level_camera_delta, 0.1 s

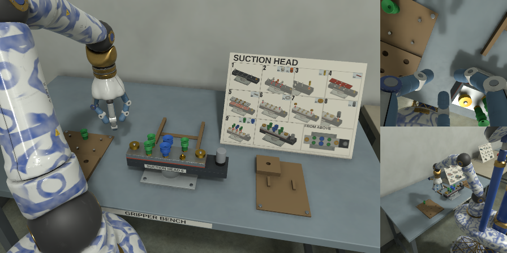R -215 507 713, 1 100 -1, 97 -1 -26, 34, tips 0 -25 147, 22 13 147, -21 12 147. Base. Camera 1494, 1 59 81, 100 -1 0

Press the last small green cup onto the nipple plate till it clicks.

R453515528501476501499t500500500i500500500m501501500
